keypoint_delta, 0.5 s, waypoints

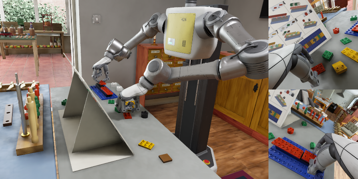R -178 360 1130, 8 99 -13, -88 1 -47, 10, tips 17 33 122, 18 69 124, 7 49 68, -11 46 61. L -11 387 798, -3 99 14, 98 0 22, 16, tips 16 -28 122, 17 -73 124, 7 -47 80, -11 -44 71. Base. Camera 414, 2 33 94, 100 -5 0

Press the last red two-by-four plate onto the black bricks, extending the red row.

R498510494492501499509501509t500505498i501494497m500500501r500500500 L500500500496500499505500501t499500500i500500500m500500500r500500500 B500500500
